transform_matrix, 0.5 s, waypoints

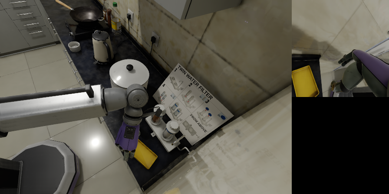R 749 -217 250, 0 0 -100, -50 -86 0, 58, tips 15 11 122, 23 84 123, 6 84 123, -9 32 78, -18 32 70. Base. Camera 695 -341 812, 28 49 -83, 93 -35 12
matrix: 0.863 -0.504 0.000 0.749 -0.504 -0.863 0.003 -0.217 -0.002 -0.002 -1.000 0.250; gripper: 0.058; thumb: 0.015 0.011 0.122; index: 0.023 0.084 0.123; middle: 0.006 0.084 0.123; ring: -0.009 0.032 0.078; little: -0.018 0.032 0.070
base: 0.000 0.000 0.000

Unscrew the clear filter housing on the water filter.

matrix: 0.863 -0.505 -0.003 0.751 -0.505 -0.863 0.001 -0.216 -0.003 0.001 -1.000 0.249; ring: -0.009 0.031 0.077; little: -0.017 0.032 0.071
base: 0.108 0.068 -0.002
